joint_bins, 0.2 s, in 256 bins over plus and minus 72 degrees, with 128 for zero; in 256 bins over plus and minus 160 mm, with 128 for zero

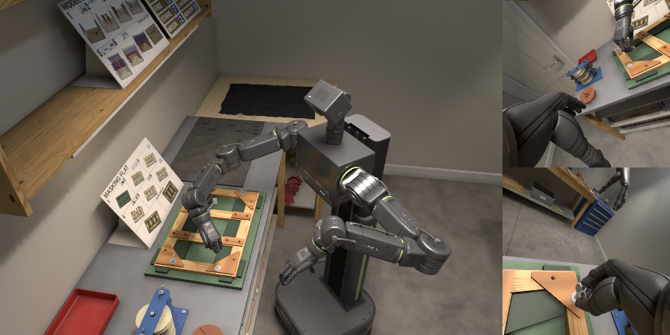R joints 79 17 -77 64 106 -72 -55, 568 15 119, -1 0 -100, -12 99 0, 7, tips 13 29 105, 20 50 106, 5 48 105, -9 36 47, -18 35 43. L joints 155 94 -138 129 84 -71 24, 421 332 226, 0 0 -100, -97 26 0, 81, tips 13 10 103, 18 -89 104, 3 -90 105, -11 -90 102, -24 -88 86. Torso joints 723. Base. Camera 894 988 1243, -36 -72 -60, -88 47 -3

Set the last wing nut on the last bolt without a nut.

128 128 128 128 128 128 128 0 128 128 128 128 128 128 128 128 128 128 128 128 128 128 128 128 128 128 128 128 128 128 255 128 128 128 128 128 128 128 128 128 128 128 128 128 128 128 128 128 128 128
